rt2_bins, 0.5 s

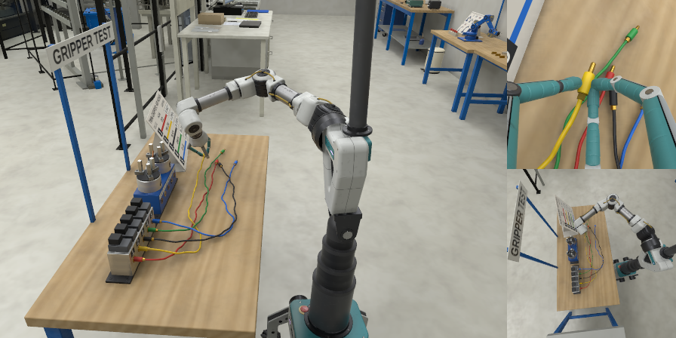R 504 -572 72, -15 -57 -81, -98 17 6, 7, tips 0 -20 198, 8 1 201, 1 2 199. Base. Camera 386 1064 917, -6 -87 -49, -100 6 1

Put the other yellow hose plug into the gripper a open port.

0 140 196 131 127 128 197 227 128 128 128 128 128 128 128 128 128 128 128 128
